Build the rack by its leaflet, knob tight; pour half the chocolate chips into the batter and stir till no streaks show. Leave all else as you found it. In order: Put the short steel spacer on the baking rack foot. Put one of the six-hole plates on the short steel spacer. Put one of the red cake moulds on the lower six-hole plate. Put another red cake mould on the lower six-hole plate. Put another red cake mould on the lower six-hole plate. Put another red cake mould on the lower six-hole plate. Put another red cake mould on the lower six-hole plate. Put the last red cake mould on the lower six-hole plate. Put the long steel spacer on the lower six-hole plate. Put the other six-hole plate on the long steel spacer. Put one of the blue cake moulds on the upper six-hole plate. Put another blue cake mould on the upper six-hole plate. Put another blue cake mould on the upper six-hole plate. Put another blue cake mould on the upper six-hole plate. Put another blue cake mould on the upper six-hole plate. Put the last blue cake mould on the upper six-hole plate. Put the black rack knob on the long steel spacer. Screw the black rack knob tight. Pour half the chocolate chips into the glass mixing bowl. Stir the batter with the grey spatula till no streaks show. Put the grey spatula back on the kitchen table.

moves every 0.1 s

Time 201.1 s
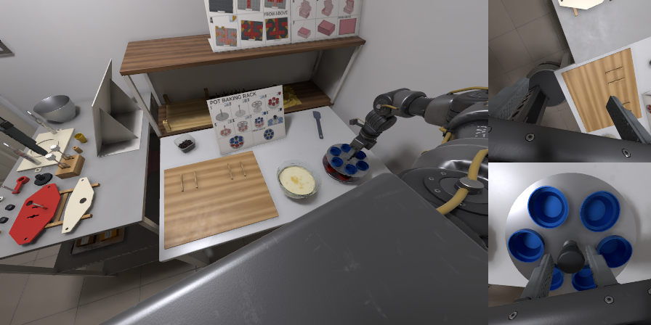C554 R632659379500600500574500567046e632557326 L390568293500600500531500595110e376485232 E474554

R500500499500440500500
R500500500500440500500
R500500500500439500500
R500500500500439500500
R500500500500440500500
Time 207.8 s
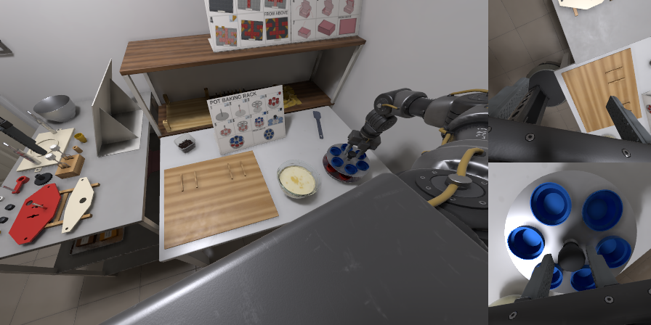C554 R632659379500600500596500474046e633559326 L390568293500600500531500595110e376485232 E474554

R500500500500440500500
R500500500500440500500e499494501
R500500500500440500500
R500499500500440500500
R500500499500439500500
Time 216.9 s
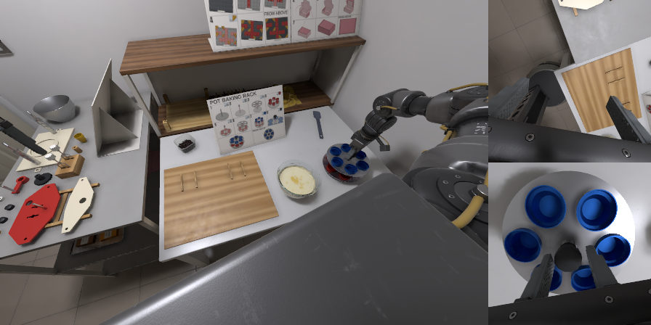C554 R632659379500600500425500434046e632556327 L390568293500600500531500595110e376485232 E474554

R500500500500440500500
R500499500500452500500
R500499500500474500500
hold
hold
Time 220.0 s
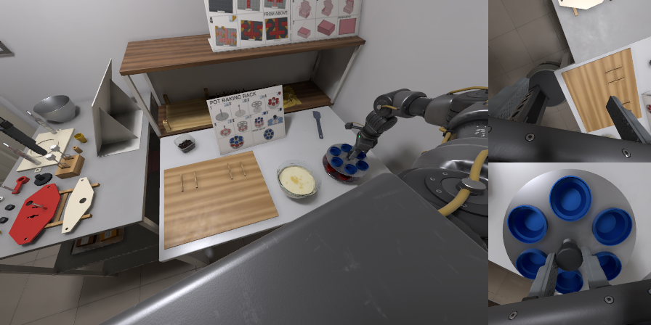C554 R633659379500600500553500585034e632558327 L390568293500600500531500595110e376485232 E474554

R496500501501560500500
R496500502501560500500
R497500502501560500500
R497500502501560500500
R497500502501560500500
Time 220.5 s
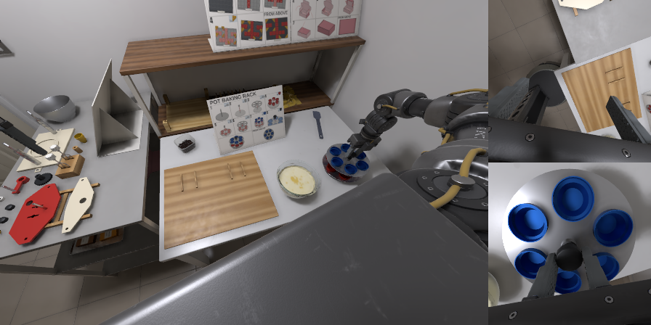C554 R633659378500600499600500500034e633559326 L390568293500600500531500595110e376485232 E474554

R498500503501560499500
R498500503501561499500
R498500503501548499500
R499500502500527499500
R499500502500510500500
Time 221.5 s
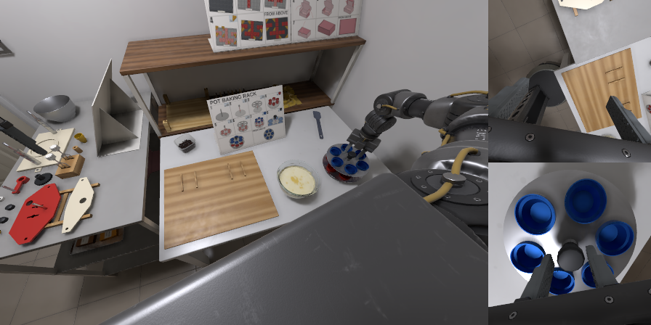C554 R632659379500600500574500433046e633560325 L390568293500600500531500595110e376485232 E474554

hold
R500500500500497500500
R500500500500479500500
R500500500500458500500e499495504
R500499500500444501500
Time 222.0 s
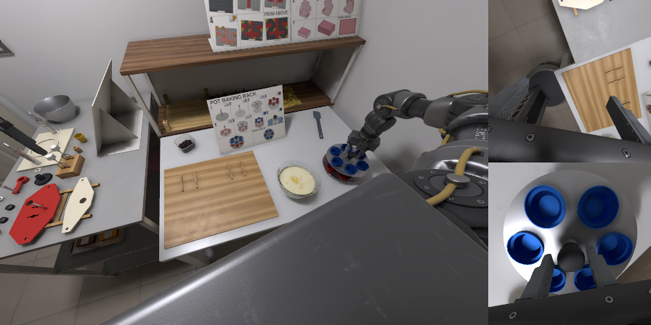C554 R632660379500600500593500463046e633560326 L390568293500600500531500595110e376485232 E474554

R500499501500441500500
R500500500500442500500
R500500500500442500500
R500500500500441500500
R500500500500445500500
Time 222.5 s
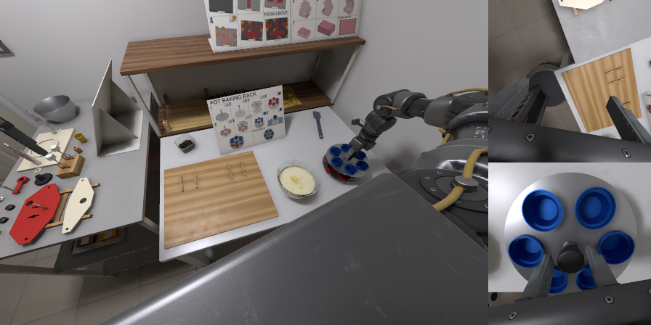C554 R632660379500600500582500557046e633559326 L390568293500600500531500595110e376485232 E474554

R500500500500464500500
R500500500500484500500
hold
hold
R500500499500500500460
R500499499500500500460
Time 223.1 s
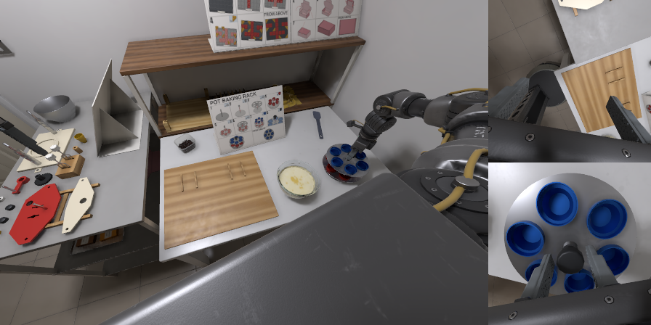C554 R632660379500600500567500574046e632558326 L390568293500600500531500595110e376485232 E474554

R500499500500500500460
R499499499499500500465
R499499499500502500500
R499499499500513500500
R499499499500525500500
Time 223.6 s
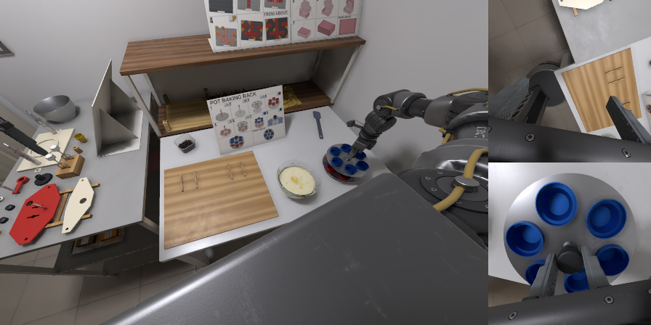C554 R632660379500600501570500572034e633558326 L390568293500600500531500595110e376485232 E474554

R499499499499534500500
R500499498499534500500
R499499498499524500500
hold
hold
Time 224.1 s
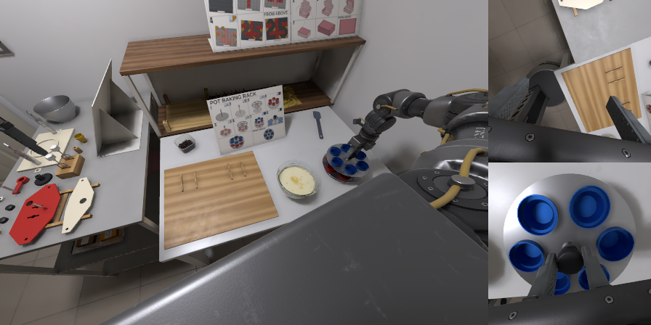C554 R632660379501600500592500540034e632559326 L390568293500600500531500595110e376485232 E474554

hold
R499500498500503501512
hold
R499499499500502500500
R499499500
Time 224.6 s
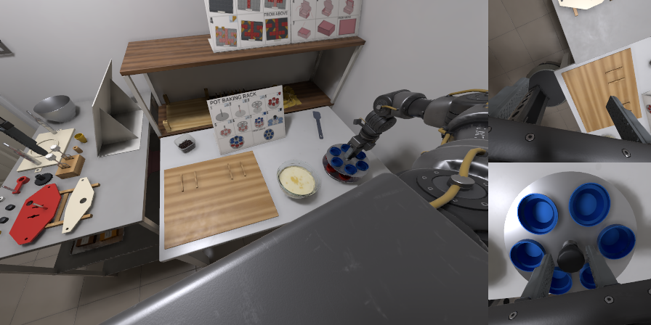C554 R632660379500600500593500538046e633559326 L390568293500600500531500595110e376485232 E474554

R500494500
R500483500
R500468501503500502500 L500505500
R498455502509499504500 L500513499
R499447503515498506500 L500526499e488518507
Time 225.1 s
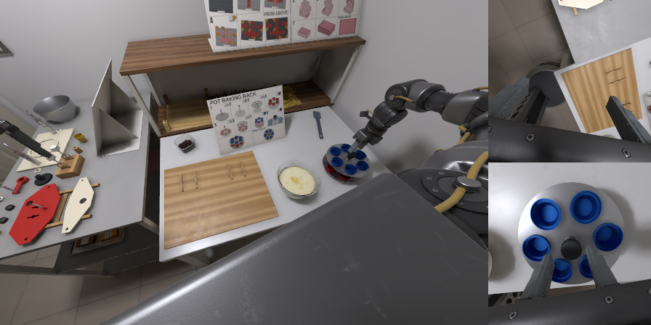C554 R632647379497600507592500538046e637554320 L391572293500600500531500595110e375486233 E474554

R498443503518498507500 L500537498e482528511
R498452504519498508500 L499546499
R497467505519497509500e520491456 L499548500
R497485506518497509500e515497461 L499543501e484530514
R498496505518497509500 L501532500e486527511
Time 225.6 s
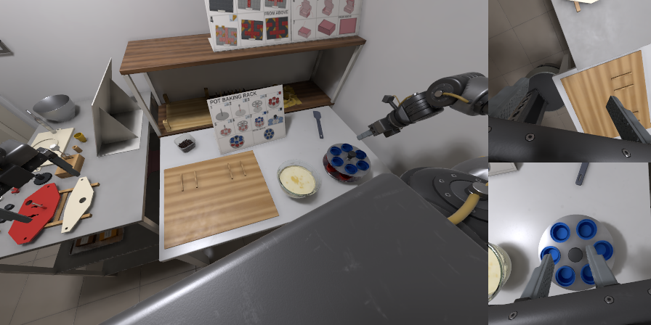C554 R631629382483592537591500542046e649547299 L390592293500600500531500595110e367499239 E474554

R498500504516498508500 L501520500
R499501502513498507500
R499500501509499505500
hold
R500501500502500501500
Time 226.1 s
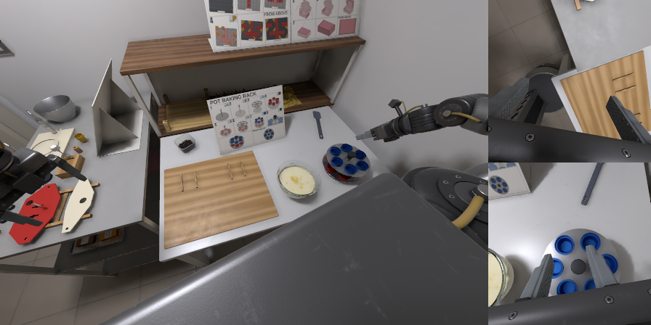C554 R630629383475583550590500544046e651548290 L390596293500600500531500595110e365504241 E474554

hold
hold
R500499500
B500500495
B501500486
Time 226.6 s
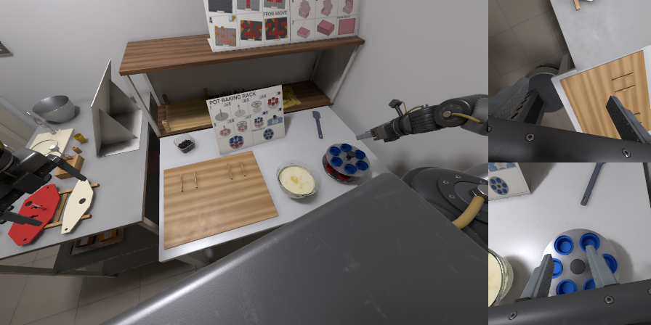C554 R630629383475582551590500544046e651548290 L391596293500600500531500595110e365504240 E474554

B501500475
R502501500 L501500501 B502500466
B502500457
R502500499 L501500501 B502500448
R501500499 B502500440
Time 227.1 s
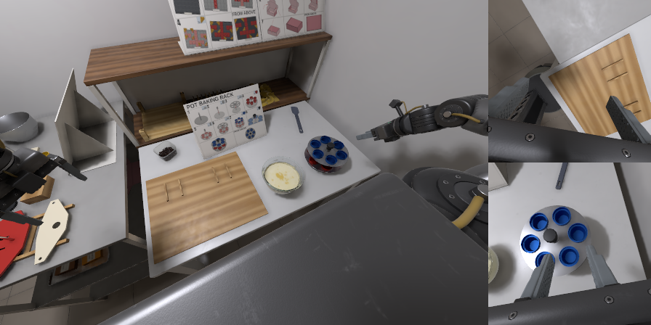C554 R631629383475583551590500544046e650548292 L391596293500600500531500595110e364504238 E474554

B503500433
R501500499 L501499500 B503500427
B503500422
L501500501 B503499418
R501500499 B504499416
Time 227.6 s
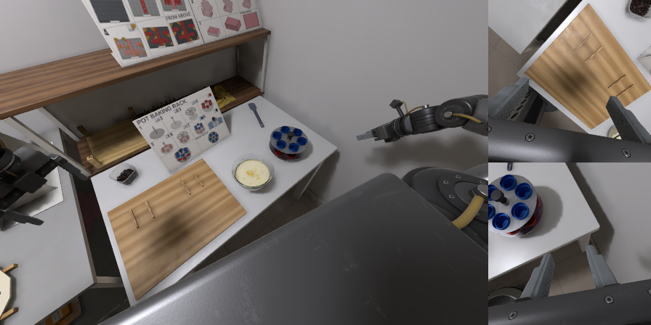C554 R631629382475583551590500544046e649547293 L391596293500600500531500595110e365504237 E474554

B504499415
R500500499 B503499415
B503499416
B503499419
B503499422
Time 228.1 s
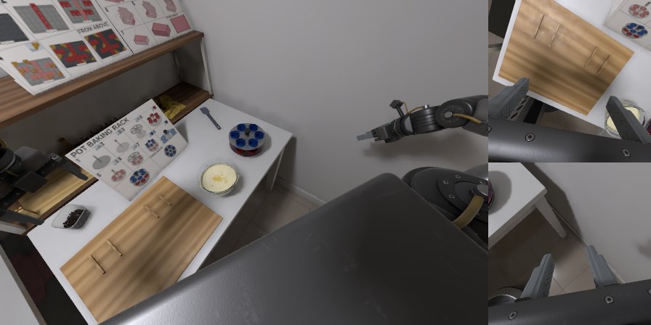C554 R631629382475582551590500544046e649547293 L391596293500600500531500595110e364504237 E474554

B503499427
B503499434
L499500499 B502499441
R499499501 B501499450
B501499458
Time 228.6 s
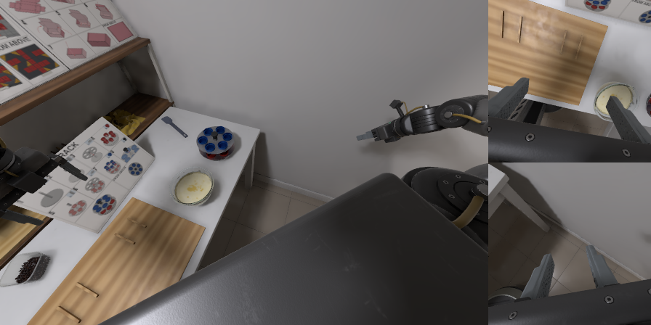C554 R631629382475582551590500544046e650547291 L391596293500600500531500595110e364504239 E474554

R498499500 B501499467
L499500499 B501499477
R498500501 B500499487
R498500501 L498500499
hold
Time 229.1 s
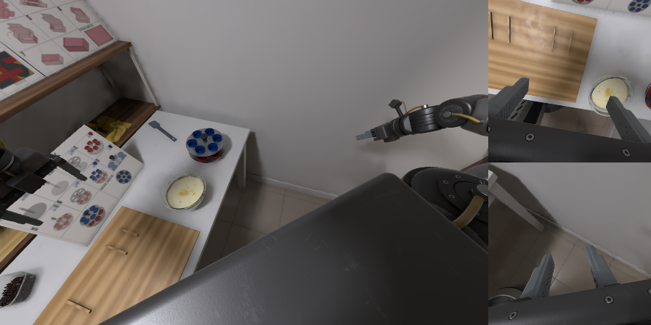C554 R630630383475582551590500544046e651548289 L390596293500600500531500595110e365504241 E474554

hold
hold
hold
B500500500 E502500
E518494
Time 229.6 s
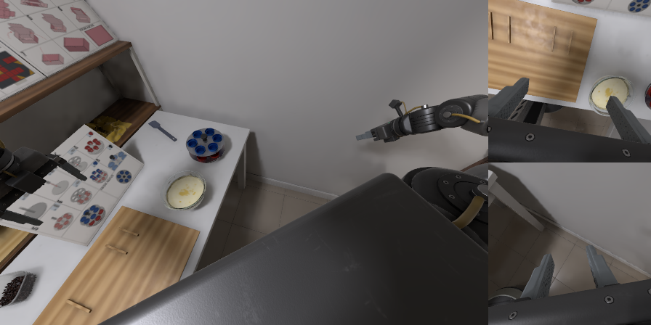C554 R631630382475582551590500543046e651548289 L391596293500600500531500595110e365504241 E475554

E548484
E582473
E607465
E612464
E596469
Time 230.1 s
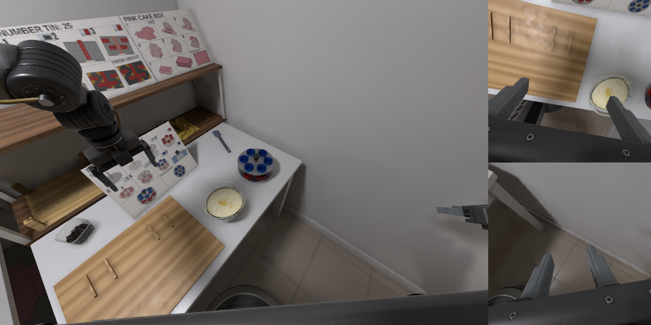C546 R682632311499582557600500501046e661550218 L427598333500600500569500573110e381507297 E500546

E562480
hold
hold
hold
hold
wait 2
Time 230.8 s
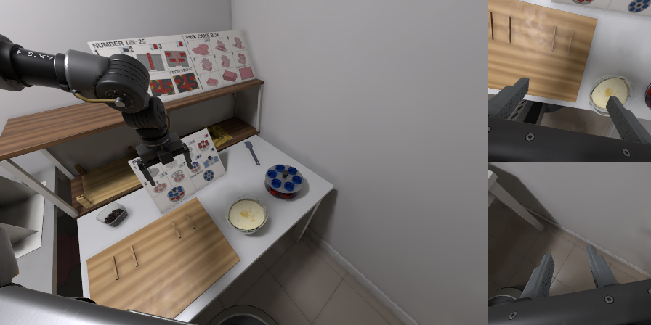C543 R692633281508582556599500485046e657551193 L444599343500600500579500561110e393508315 E509543

L492505501499495499500
L483510502499490497500
L470518503498482495500
L461524504498476493500
L454529505497472492500e453542481
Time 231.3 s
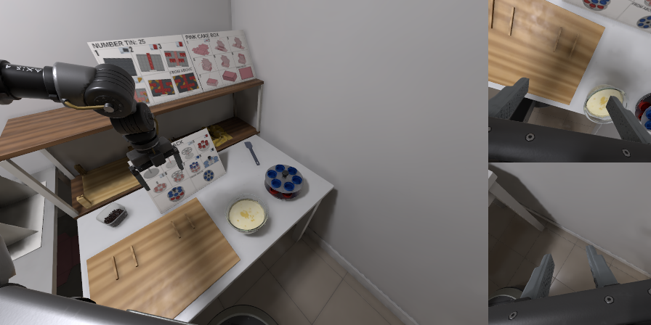C543 R692633281508582556599500485046e656551193 L434605345506600499565497576110e382515312 E509543

L452529506497471492500
L452530506496470492500
L452530507497470492500e463540472
L453531507497470492500
L453531507497470492500
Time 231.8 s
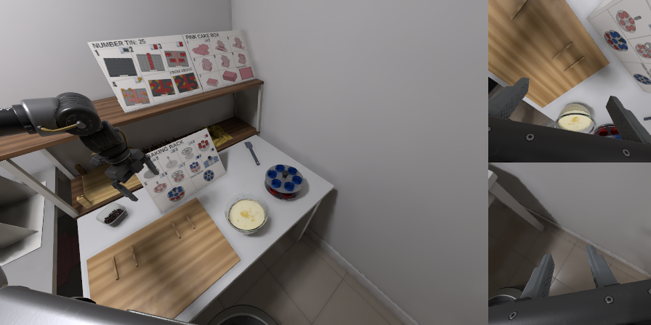C543 R692633281508582556599500485046e657551193 L411620348521598499520496598110e363535299 E509543

L452532507497469492500e477533473
L453532507498470492500
L451534508501470492500
L450537510504470493500
L448539511506470494500
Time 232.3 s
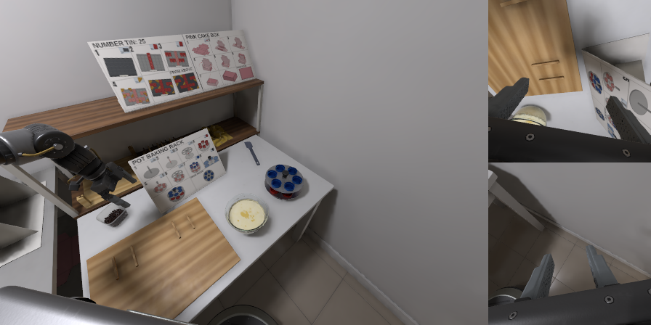C543 R692633281508583556599500485046e657551193 L388636351532594511469499595110e354549286 E509543

L448539511507470494500
L449539511507470493500
L449540511507469493500
L449541511507469493500
L449540510507470494500
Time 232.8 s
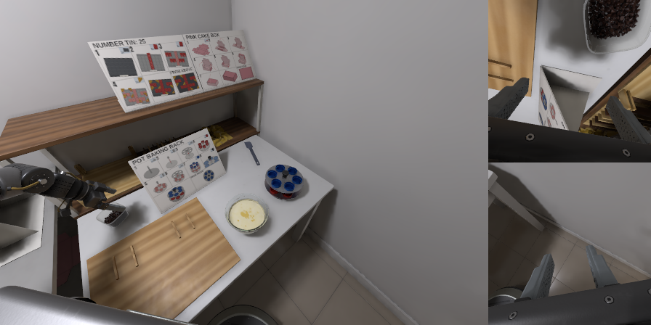C543 R692633281508582556599500485046e657551193 L363656357530588537426497568110e351557279 E509543

L450539510506471494500
L455536510506474494500
L468531507505480495500
L483524504503488497500
L495514503502495499500
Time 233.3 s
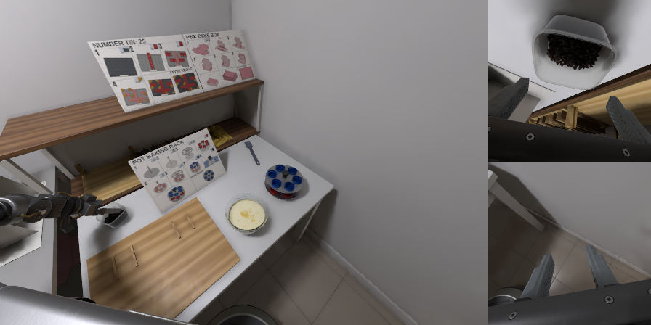C543 R693633281508583556599500485046e657551192 L344672359520583552406500535110e354568283 E509543

hold
hold
hold
hold
hold
L501491501
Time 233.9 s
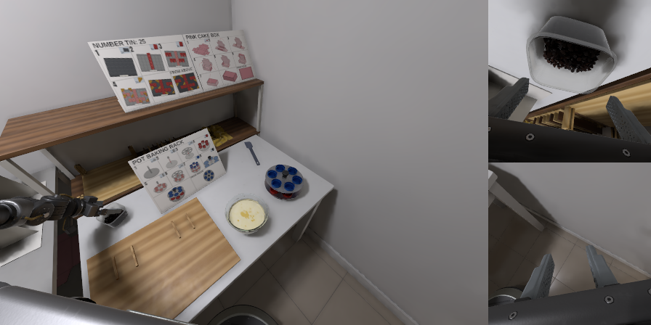C543 R692633281508582556599500485046e657551193 L343673360519582553406500534110e354570284 E509543

L504482502
L515477509500504500500
L525479514500508500500
L522487511500513500500
L509496500499515500500
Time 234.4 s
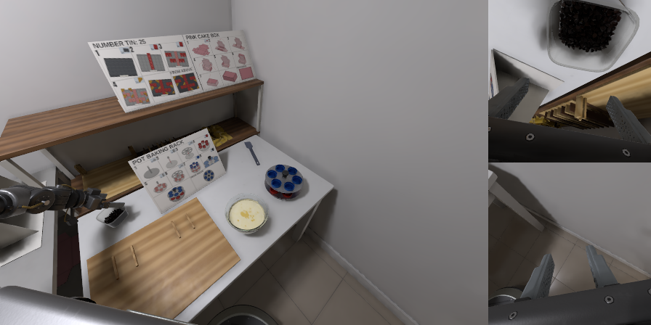C543 R692633281508582556599500485046e657551193 L350665364524582552409500543110e353565283 E509543

L492509487499514500500
L481517481500511500500
L482522483500507500500
L492521492
L499514499
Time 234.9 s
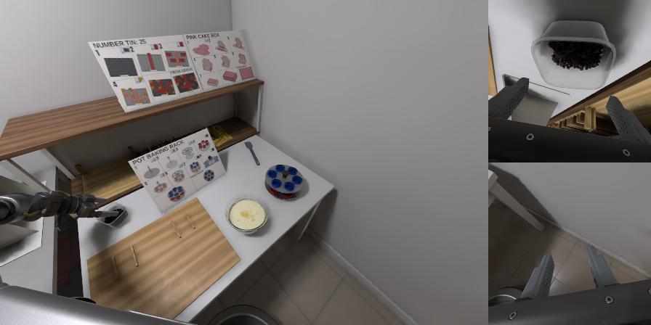C543 R693633281508582556599500485046e657551193 L346672358532583546418500557110e356571286 E509543

hold
hold
hold
hold
hold
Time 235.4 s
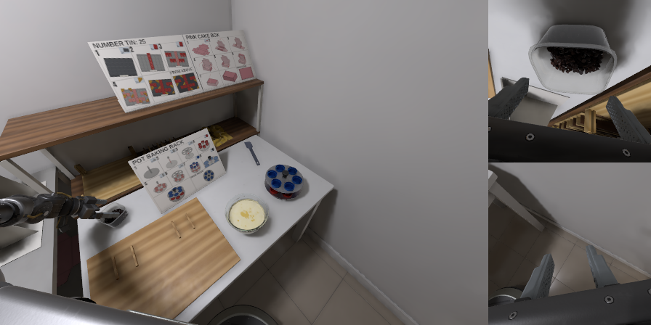C543 R692633281508582556599500485046e657551193 L345673358532583546418500557110e356572286 E509543

L500492501500496500500
L500484501500491500500
L500486501500486500500
L500496500500484500500
L500508501500486500500
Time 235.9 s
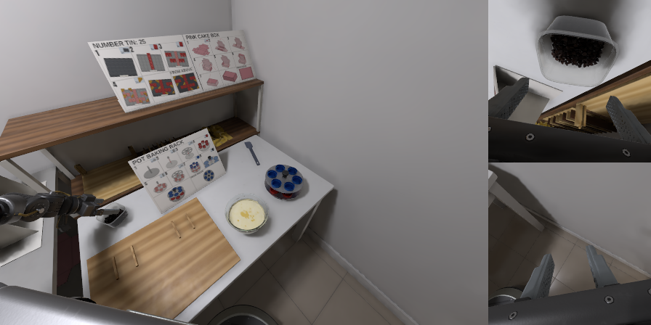C543 R692633281508582556599500485046e657551193 L345669359524583551410500543110e353567282 E509543

L500515501500491500500
L500514501500496500500
hold
hold
hold
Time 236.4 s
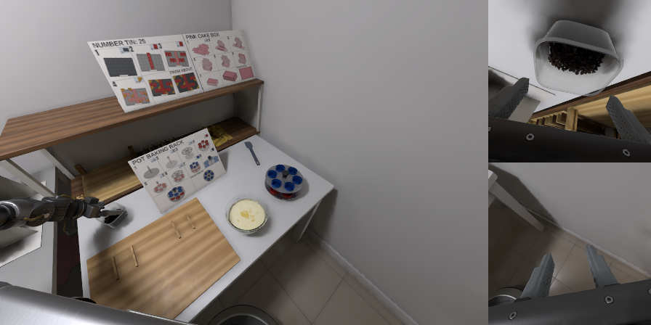C543 R692633281508583556599500485046e657551192 L345674359520583553406500535110e354569282 E509543

hold
L500506500
L500513500
L501520500
L501522500
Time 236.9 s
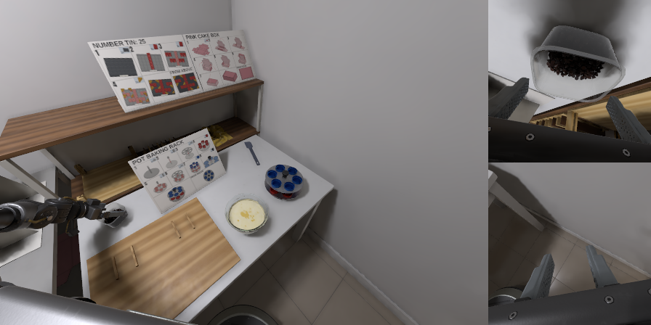C543 R692633281508582556599500485046e657551193 L345678359520583553406500535110e355573284 E509543

L500520500
L500517500
L500510500
hold
hold
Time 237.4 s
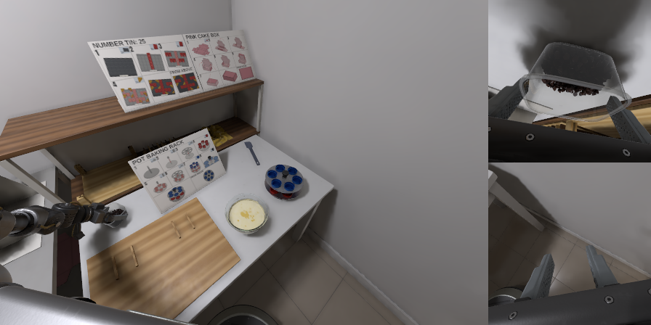C543 R692633281508582556599500485046e657551193 L345685359520583553406500535110e358579286 E509543

hold
L500499500500500500460
L500500500500501500460
L500500500500501500460
hold
L500500500500500500460
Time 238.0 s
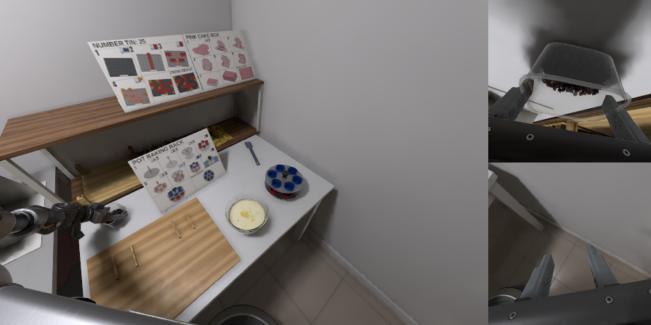C543 R692633281508582556599500485046e657551193 L345684359520583553407500536097e358579287 E509543

L500500500500500500490
L500493500500500500490
L500482500500500500490
L499466501
L500451500
